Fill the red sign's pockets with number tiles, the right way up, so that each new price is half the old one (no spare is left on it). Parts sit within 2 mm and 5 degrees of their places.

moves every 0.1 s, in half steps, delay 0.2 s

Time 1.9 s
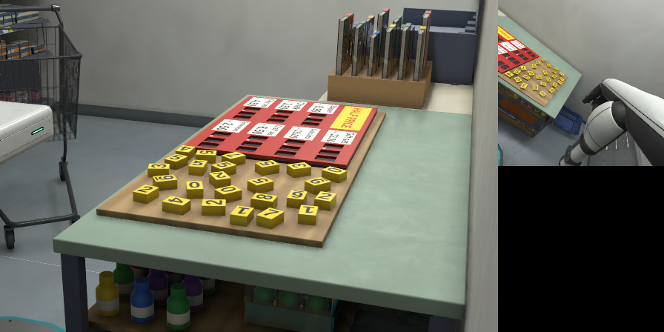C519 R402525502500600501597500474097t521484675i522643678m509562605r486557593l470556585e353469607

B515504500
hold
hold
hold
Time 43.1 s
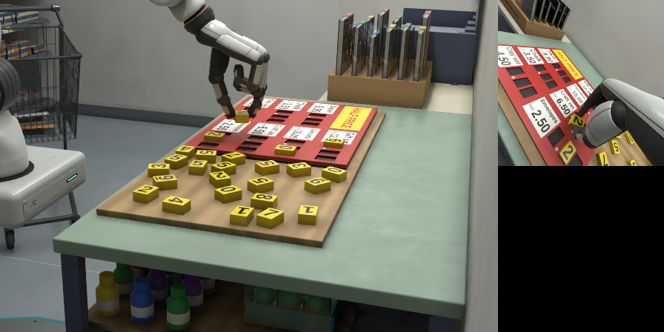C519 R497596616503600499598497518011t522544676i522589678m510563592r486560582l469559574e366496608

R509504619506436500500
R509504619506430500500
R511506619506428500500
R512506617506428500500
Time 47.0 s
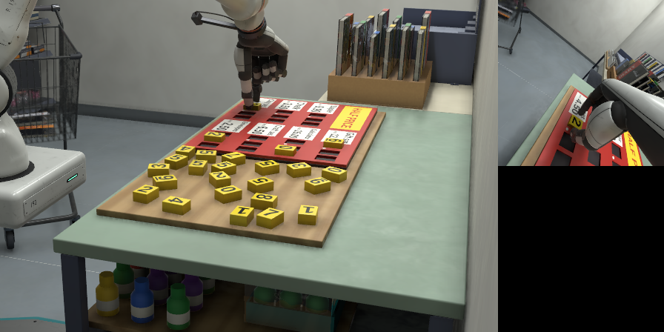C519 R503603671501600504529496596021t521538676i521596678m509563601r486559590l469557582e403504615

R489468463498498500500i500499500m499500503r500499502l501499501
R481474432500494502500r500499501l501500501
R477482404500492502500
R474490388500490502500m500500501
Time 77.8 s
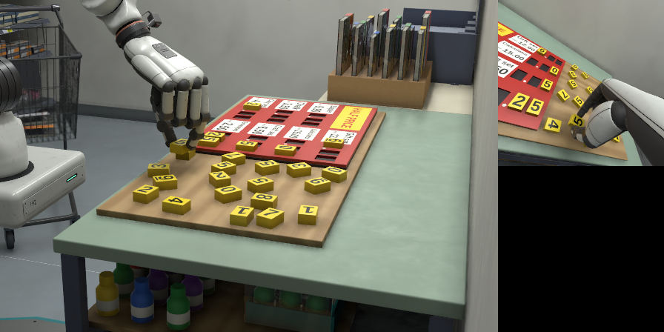C519 R470599573503600498586496449011t521544676i522589678m509563595r486558584l470558576e345499615

R533488599502524500500
R536492605502530500500m500501499r500502499
R538496607502538502500
R536500607502546502500
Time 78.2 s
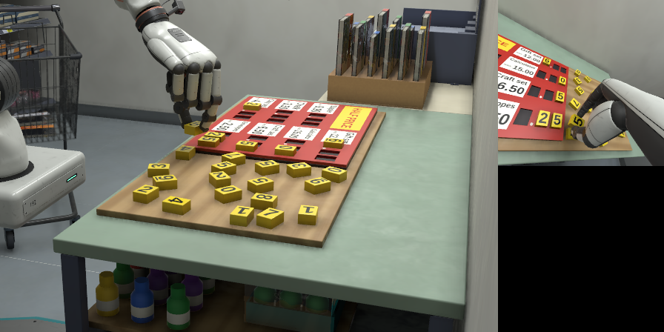C519 R475595588503600498579496438011t521544677i522589678m510563592r486558582l469559574e346499608

R536504607502552502500
R536506605502554502500
R535508603504558502500
R533510601504560502500
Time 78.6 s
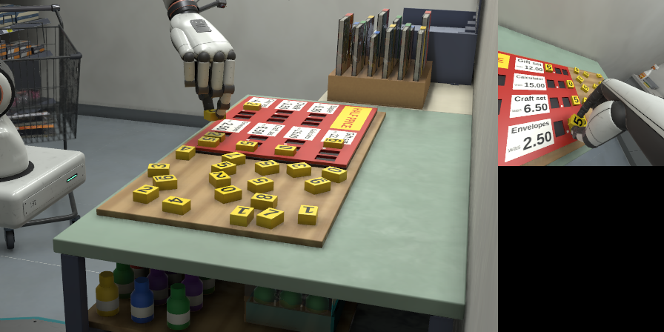C519 R485594613503600496549495413011t521544677i522589678m510563592r486560582l469559574e367496608

R533512601504562502500
R533512597504560504500
R530514588504556504500
R527516576504548502500
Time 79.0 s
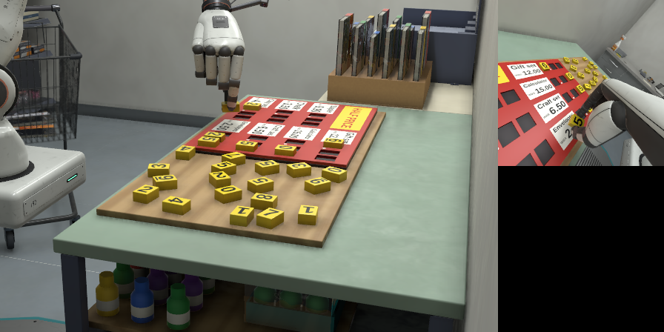C519 R492596635502600495505495400011t521544677i522589678m510563592r486560582l469559574e394501622

R518516557504534500500
R509514535504520502500
R503510514504510502500
hold
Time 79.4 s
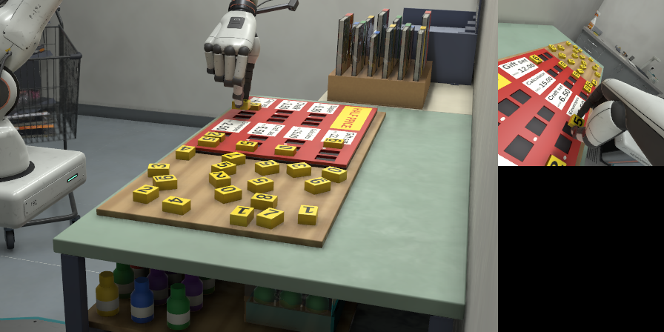C519 R497599651500600495474495404011t521544677i522589678m510563592r486560582l469559574e412514635

hold
R498498498
hold
R500502500t501507498i500495499
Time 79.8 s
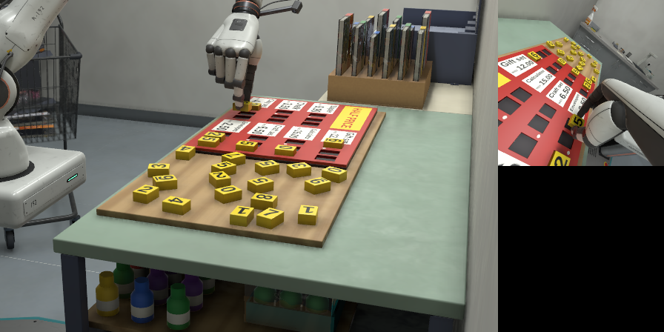C519 R498600652499600496471496404011t521544677i522589678m510563592r486560582l469559574e415516636

R500508500502502500500
R498514500
R498516498
R498514498
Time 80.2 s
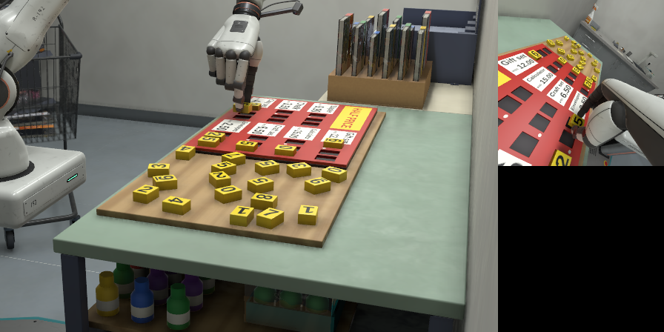C519 R498601652499600497470497405011t521545676i522590678m510563592r486560582l469559574e416516636

R498510500t501505499
R498504500t500502500i500497500
R498502498t500499500i500501500
hold
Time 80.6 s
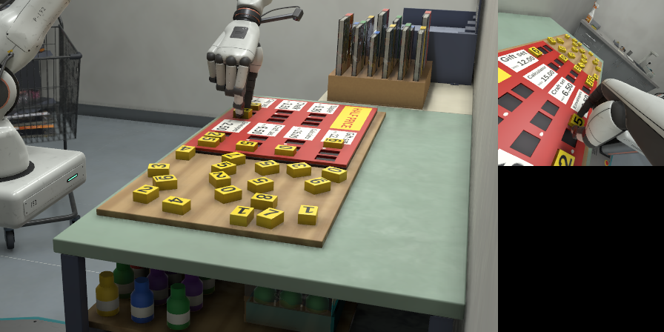C519 R498604652499600497470497405011t522544676i522590678m510563592r486560582l469559574e416517637

Rt500498500i500502500
Rt500498500i500502500
Rt500496500i500504500
Rt500496500m500500503r500499503l500499502
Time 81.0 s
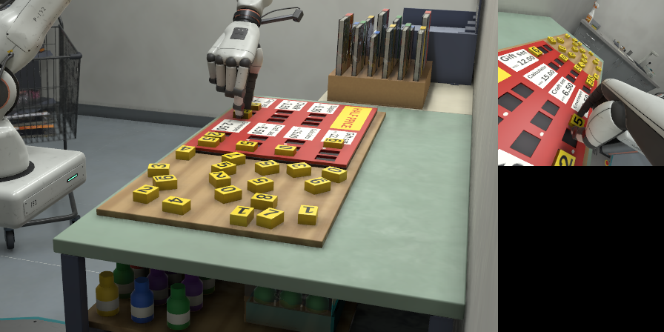C519 R498605652499600497470497405014t521543676i522592678m510564592r486560582l469559574e416517637

Rr500497505
Rt500498500m500497507r500496506l501496505
R496496500m499499506r500497505l501497505
Rm499500504r500498504l501499504
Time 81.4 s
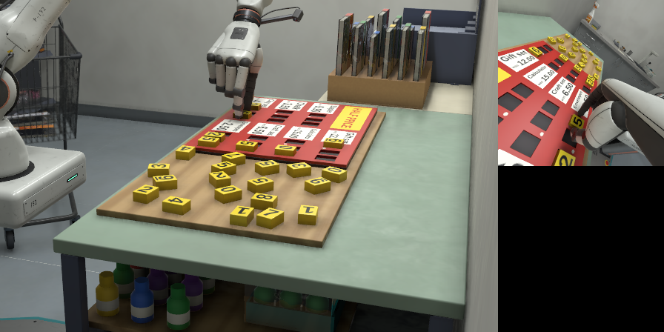C519 R498605652499600497470497405020t521539676i522595678m510563594r486558585l469558576e416517637

Rm499500503r500500503l501500503
Rm500500503r500500503l501500503
Rm500500503r500501502
R498496498t500496500i499503500m500500503r500501502l500500502
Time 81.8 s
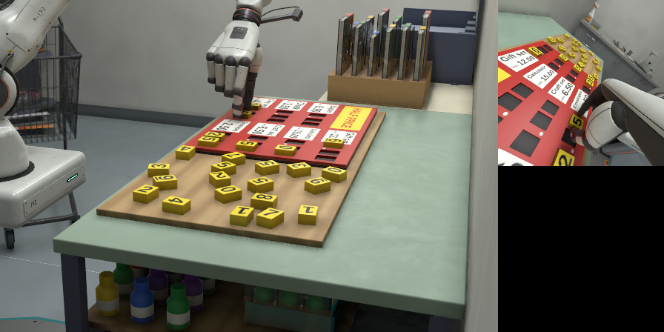C519 R498604652499600497470497405020t521538676i522596678m509561600r486556590l470555581e416517637

R498492498t500494500i499505500m500500503r500501502l500500502
R498484498m500500503
R498478498i500503500
R496474494
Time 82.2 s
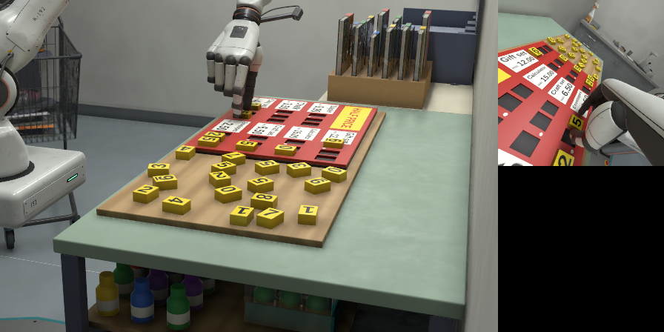C519 R498604652499600497470497405024t521535676i521598678m509561603r486556593l470555584e416517636

R498472478
R499474452
R500478418
R498484390
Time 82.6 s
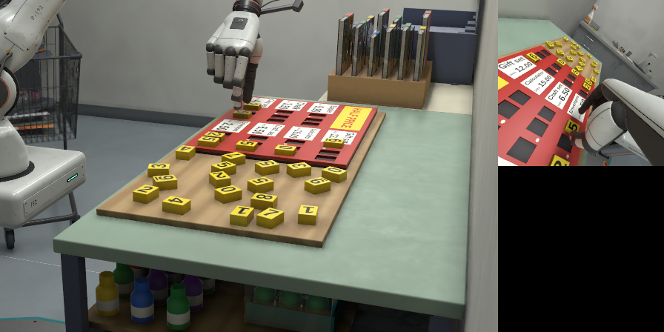C519 R498598649499600497470497405028t521532676i521601678m509561605r486557594l470555585e415515635

R499488374
R499490370
R499492370
R500494368
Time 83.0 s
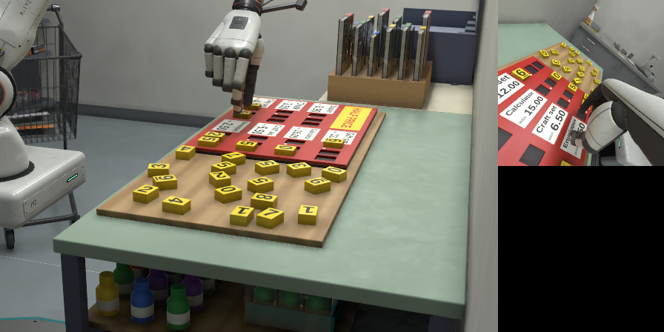C519 R498595625499600498471498404028t521532676i521601678m509561605r486557594l470555585e410509625

R499498370
R500498368
R500500368496502498500
R500500368
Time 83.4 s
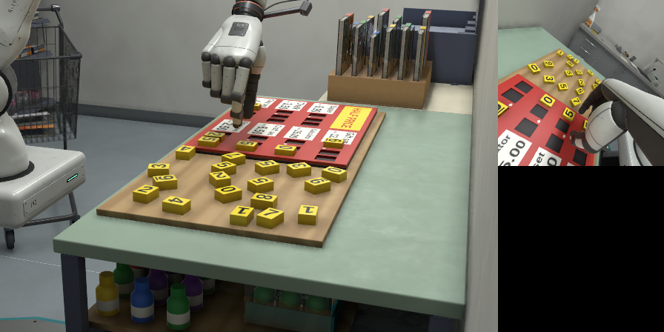C519 R498595597498600499471498404028t521532676i521601678m509561605r486557594l470555585e405505615

R502502368496500500500
R500504368
R500506368
R502504368
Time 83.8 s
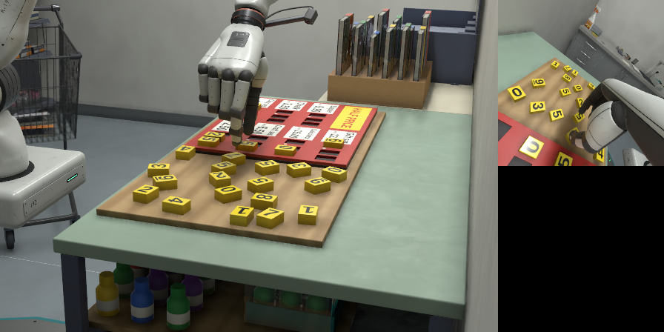C519 R499595568498600498470498405028t521532676i521601678m509561605r486557594l470555585e404504607

R502506368
R500506368
R500508366
R501508374
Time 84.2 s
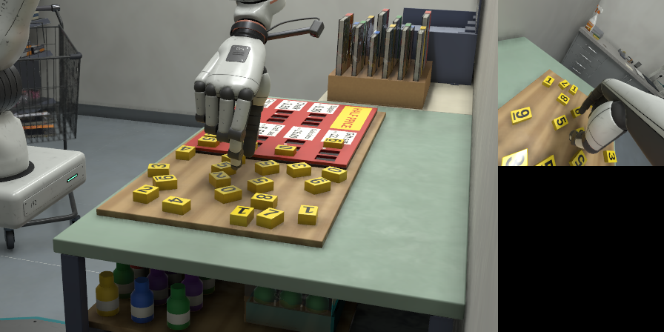C519 R499597540498600498470498405028t521532676i521601678m509561605r486557594l470555585e407506599

R500508390
R501508410
R500508442
R500506466
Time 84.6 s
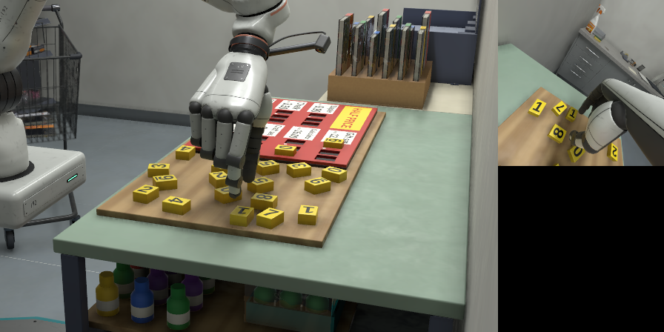C519 R499599514498600499470498405028t521532676i521601678m509561605r486557594l470555585e412511589

R501502488
hold
hold
hold
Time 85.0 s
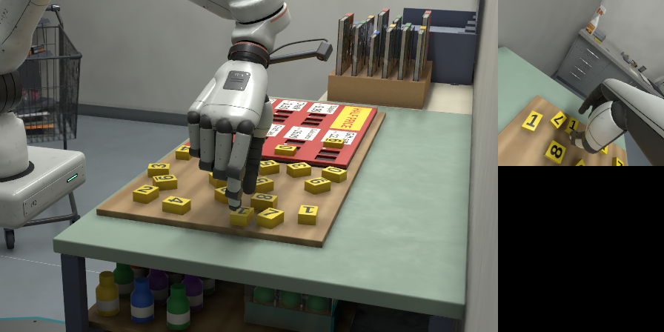C519 R499600508499600498470497405028t521532676i521601678m509561605r486557594l470555585e414513586

hold
hold
hold
R500500502
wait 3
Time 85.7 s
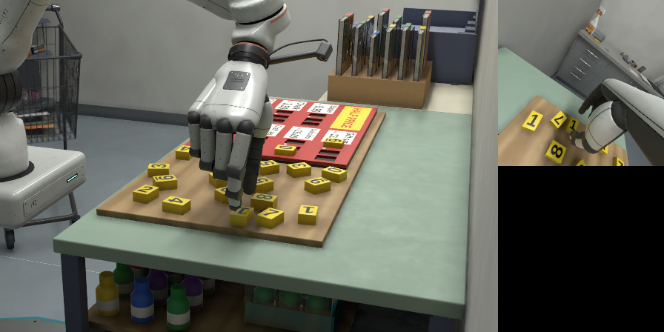C519 R499600508499600497470497405028t521532676i521601678m509561605r486557594l470555585e414513586

R496506500
R496514500
R496520500
R498520500t500503500i500497499
R498518500t500504500i500495499m500500499r500501499l500501499
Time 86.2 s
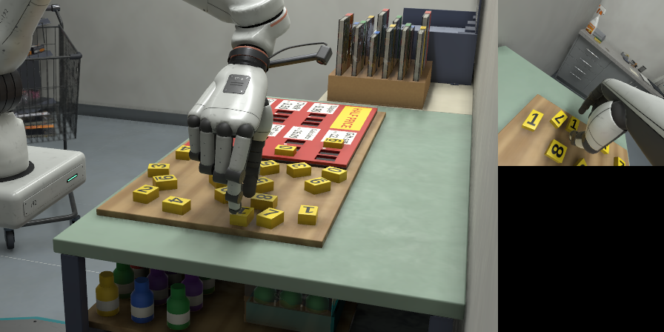C519 R499602508499600497470497405028t521532676i521601678m509561605r486557594l470555585e414513586

R498514500t500502500i500497500m500500501r500501500l500501500
R498508502t500504500i499497500
R498504502t500504500i500496500r500500501
Ri500495500
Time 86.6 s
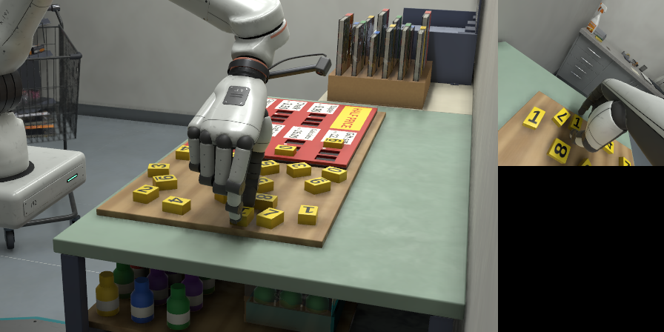C519 R499606508499600497470497405024t521535676i522598678m509561605r486557593l470556584e415514585

Rt500504500i500496500
Rt500501500i500499500m500501500
Rt500504499i500496499m500501497r500500497l501500498
R498496500t501505499i501495499m500499495r500500496l501500496
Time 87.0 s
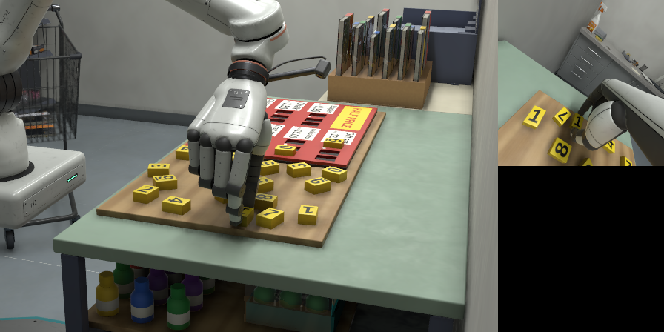C519 R499607508499600497470497405019t521538677i521595678m509561606r486557594l470556584e415514585

R498490500t501507499i501493499m500499495r500500496
R498482500m500500495r500500496l501501496
R498470500t500506499m500500495r500500496l501501497
R498464504m500500496r500500496l500501497
R497464518500494500500m500500496r500501496l500500497
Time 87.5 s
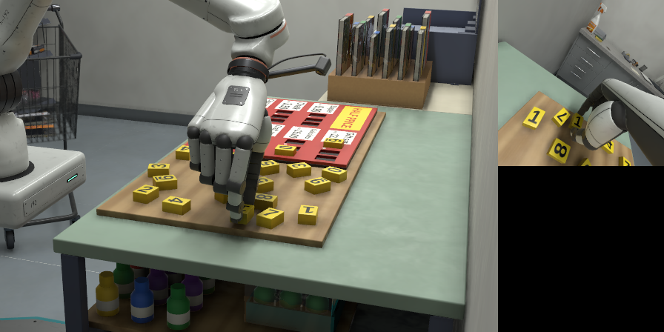C519 R499605508499600497470497405018t522539677i522594678m509561600r486557589l470556580e415513586

R495468540500484500500m500500496r500501496l500501497
R491474572498470500500
R487480599498460500500m500501497r499501498l500501498
R484486615500454500500
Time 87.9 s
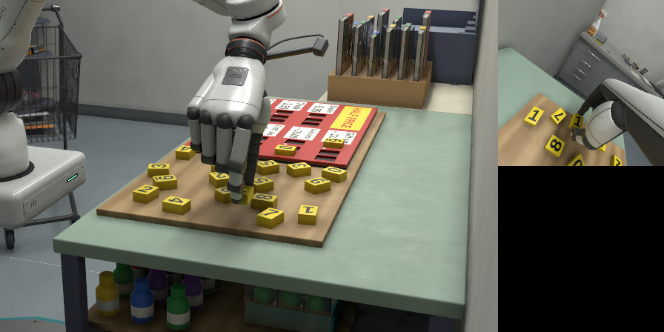C519 R499598512499600497475497403018t521539677i522594678m509562594r486558584l470557576e411510588

R483490621502450500500m500502499r499502498
R485494621502448500500
R485494623502448500500
R483496623502448500500
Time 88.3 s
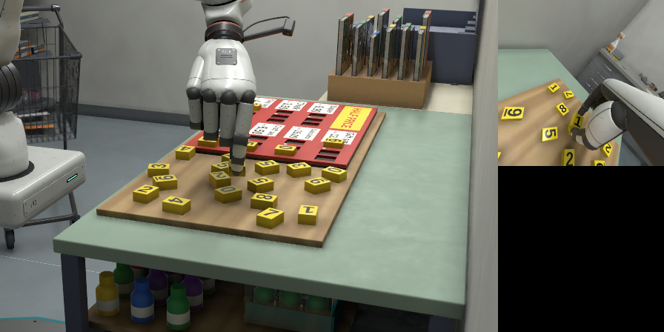C519 R496596532500600496504496400018t521539677i522594678m509562592r486558583l469558575e394501600

R483500623502448500500
R483502621504448500500
R485502623504448500500
R485504621504448500500
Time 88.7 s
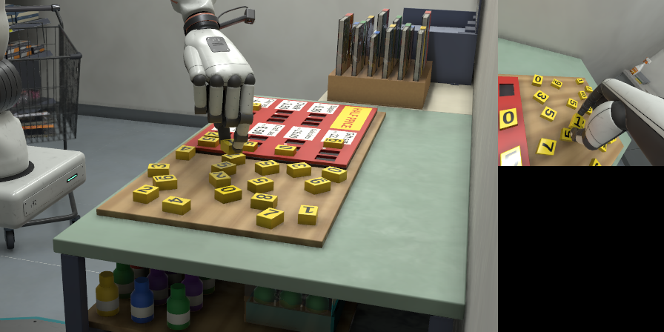C519 R493595562501600495546495412019t521539677i522594678m509563591r486560582l469558574e376497606

R485506621504448500500
R485508623504448500500
R485508619504450500500
R486508607504456500500
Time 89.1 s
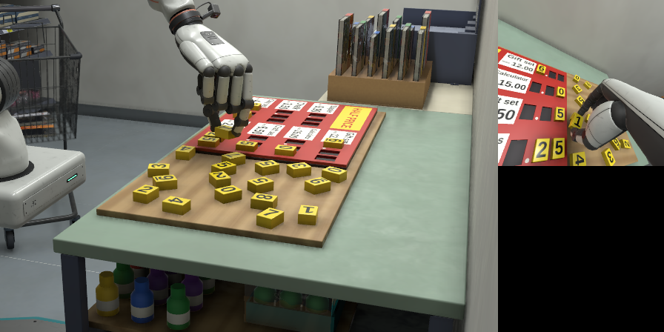C519 R490596586502600496574496432019t521539677i522594678m509563592r486560582l469558574e363496608

R490508587504462500500
R494510560504474500500
R497510536504484500500
R499504516
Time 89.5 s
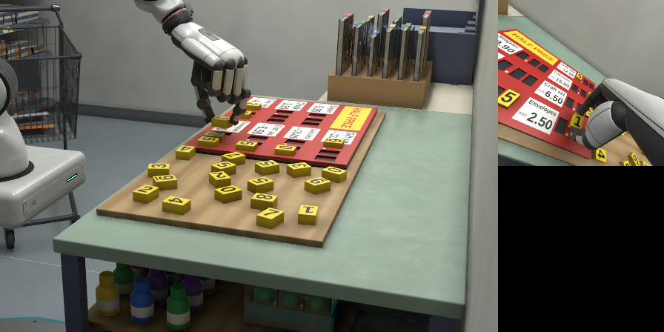C519 R487598612504600497593495465019t521539677i522594678m509563592r486560582l469558574e357497606

R500500504504498500500
hold
hold
R500498498502500500500
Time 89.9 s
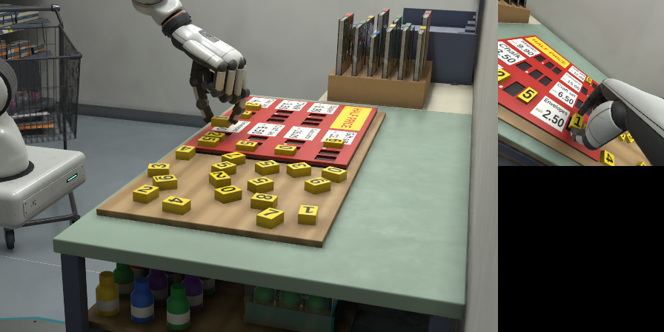C519 R487600617504600498596496472019t521539677i522594678m509563592r486560582l469558574e357497606

hold
R500502498
R500508498
R498514498500502500500
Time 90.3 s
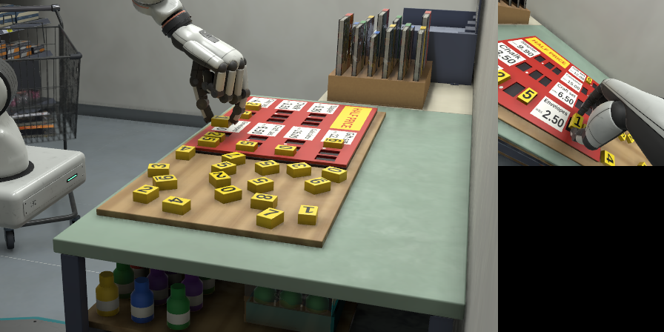C519 R487600617503600499596497472019t521539677i522594678m509563592r486560582l469558574e357497606

R498516498
R498514500
R500512500
R500508500t501503499i500497499
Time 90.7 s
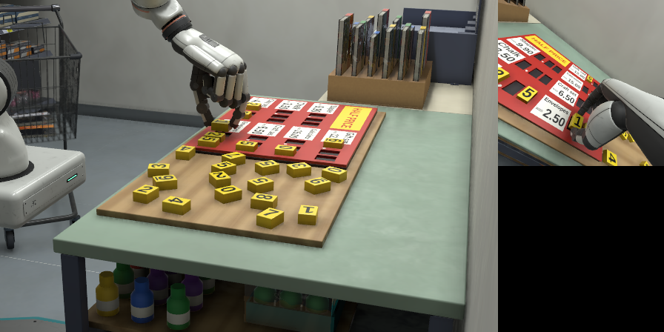C519 R487602617503600499596497471019t521539677i522594678m509563592r486560582l469558574e358497606

R498504498t501500500i500499500
R498502498t500499500i500501500
Rt499498500i500502500
Rt499498500i500502500
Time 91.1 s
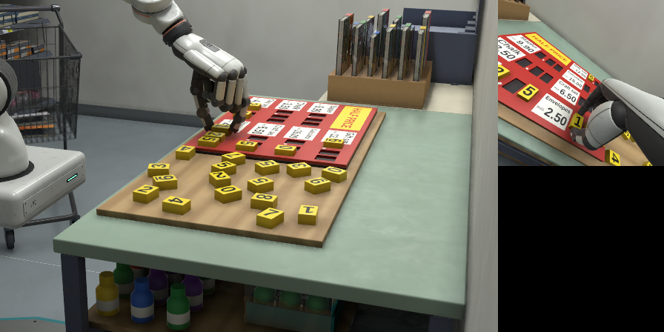C519 R487604617503600499596497471019t522539677i522595678m509563592r486560582l469558574e359497606

Rt500497500i500503500
Rt500495500i500504500m500499505r500498503l501498503
Rm500499508r500498506l501497504
Rm499499510r500499505l501496505
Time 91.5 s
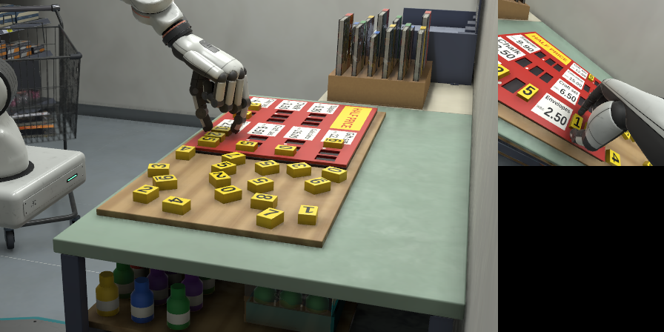C519 R487605617503600499596497471023t521536677i522597678m509564592r486560582l469558574e360497606

Rm499500508r500500503l500499506
Rm500499505r500500503l500500505
Rm500500503r500500503l500501504
Rm500500502r500500503
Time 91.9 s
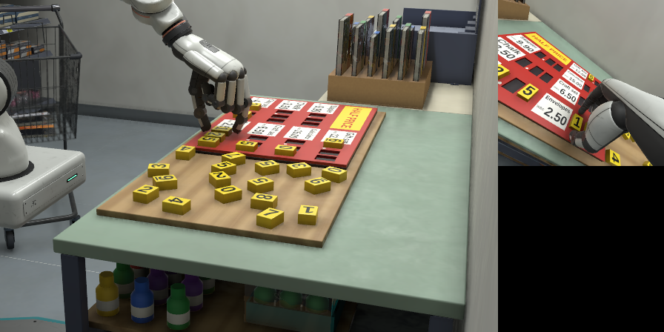C519 R487605617503600499596497471028t521532677i522601678m509562602r486558587l470554580e360497606

Rr500500503l501500502
R498498498r500500503l501500501
R498492498
R500486498r500499502
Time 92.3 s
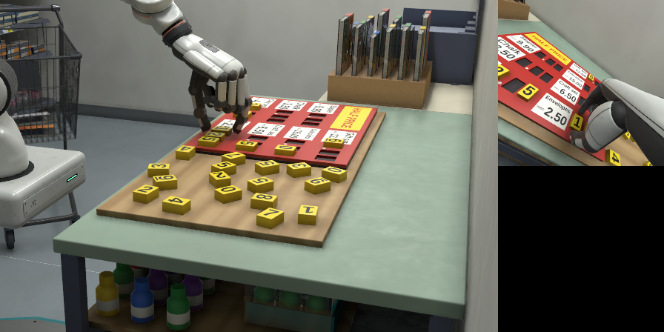C519 R487605617503600499596497471028t521532677i522601678m509562605r486558592l470555584e360497606

R500480498
R498476496t500503500i499496500
R491472485i500497499
R484474471500498500500t501507499i501493499m500500497r500501497l500501497
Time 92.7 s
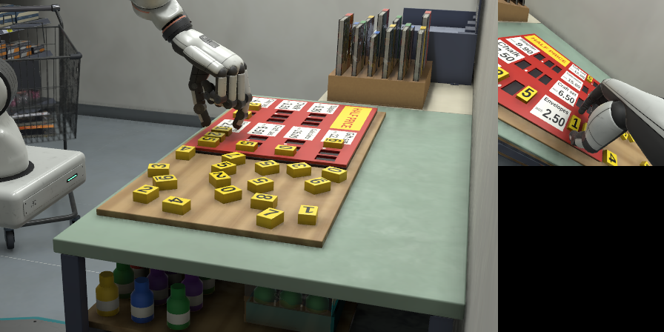C519 R487601617503600499596496471028t521532677i522601678m509562605r486557594l470555585e358497606

R472482446t501500500i500499500m500500501r500501500l501500500
R461492427500498500500t500503499i500496499m500500499r500500499l500500499
R454500412500498500500t499500500i499500500m500500502r500500502l500500502
R455504408498498500500t500502500i500498500m500501500r499500500l500500501
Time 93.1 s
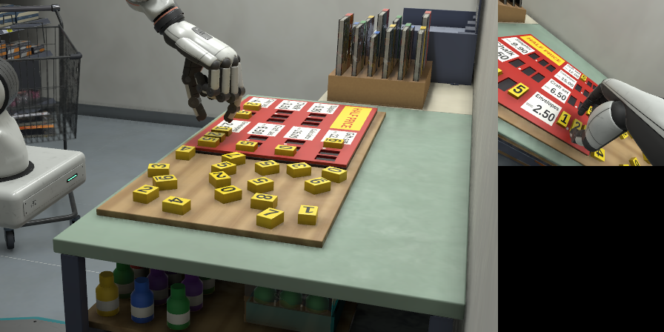C519 R483597608504600499596496472022t522537676i522597678m509561604r486557593l470556584e352498606

R460508419t500504499i500496499m500500496r500501496l501501497
R465510431498498502500t500505499i500495499r500500496
R475512452t500498500i499501500m500500502r500500501l500500501
R486512471t500496501i499504501m500500503l500500502
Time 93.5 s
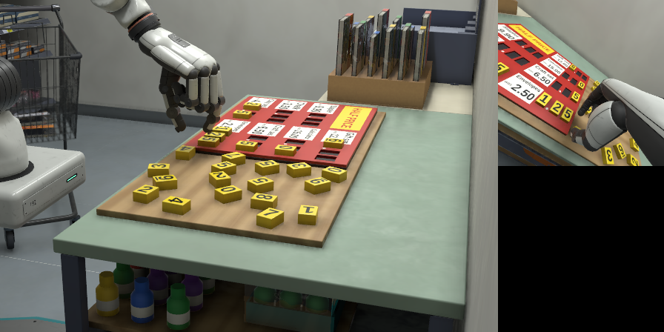C519 R473598591504600500596496473017t522539676i522593677m509562602r486558591l470556583e342500612

R493508487t500496501
Rm500500502l501499501
hold
hold
